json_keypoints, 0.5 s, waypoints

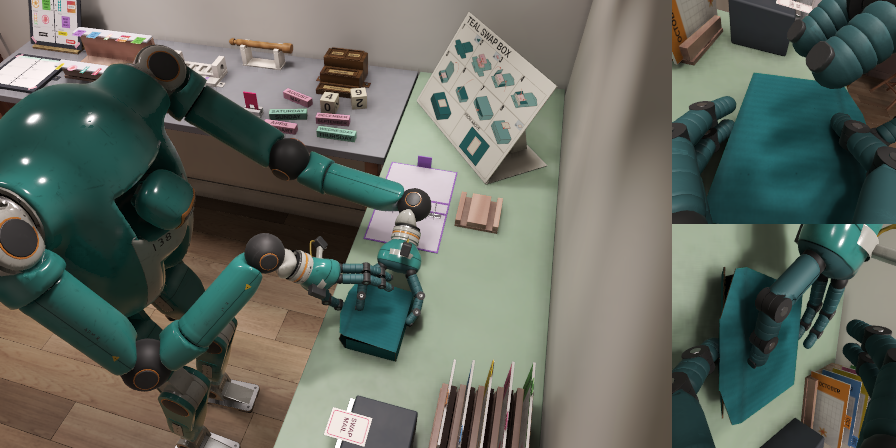R 534 20 83, 70 28 -65, 65 11 75, 111, tips 0 -65 145, 12 63 147, -12 63 147. L 579 14 51, -4 -91 -42, -98 -3 18, 86, tips 0 52 146, 12 -50 147, -12 -52 147. Base. Camera 719 -611 989, -24 64 -73, 95 30 -5
{"right": {"points": [449.9, -13.8, 161.5, 492.0, 12.7, 34.2, 576.9, 27.1, 132.4], "thumb": [0.0, -64.8, 145.2], "index": [11.5, 62.9, 146.5], "middle": [-11.5, 62.8, 146.6]}, "left": {"points": [584.0, 122.8, 101.3, 526.7, 11.9, 60.8, 631.1, 15.6, 42.0], "thumb": [0.0, 51.9, 145.9], "index": [11.5, -50.3, 146.8], "middle": [-11.5, -52.5, 146.5]}, "base": [0.0, 0.0, 0.000]}

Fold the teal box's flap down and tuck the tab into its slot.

{"right": {"points": [452.4, -15.9, 158.4, 501.9, 11.6, 34.4, 580.9, 24.1, 136.2], "thumb": [0.0, -63.2, 145.6], "middle": [-11.5, 63.3, 146.3]}, "left": {"points": [584.1, 122.6, 101.9, 527.6, 11.9, 61.6, 629.4, 15.3, 42.5], "thumb": [0.0, 52.6, 145.4], "index": [11.5, -50.9, 146.9], "middle": [-11.5, -45.4, 146.5]}, "base": [0.5, -0.2, 0.000]}
